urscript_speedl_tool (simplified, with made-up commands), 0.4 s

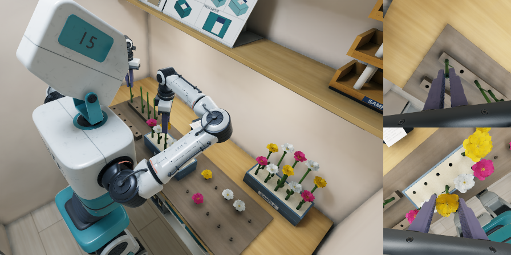R -53 705 752, 0 100 0, -8 0 -100, 45. L -300 775 1173, 0 100 0, 100 0 -8, 11. Base. Camera 945, 6 68 73, 100 -9 0

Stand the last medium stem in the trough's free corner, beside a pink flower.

right: speedl(in_tool([-0.001, -0.002, 0.031, -0.01, 0.01, 0.00]), a=5)
right: rq_move(184)
left: speedl(in_tool([0.000, 0.000, -0.054, 0.00, 0.00, 0.00]), a=5)
left: rq_move(241)
set_base([0.000, 0.000, 0.000])
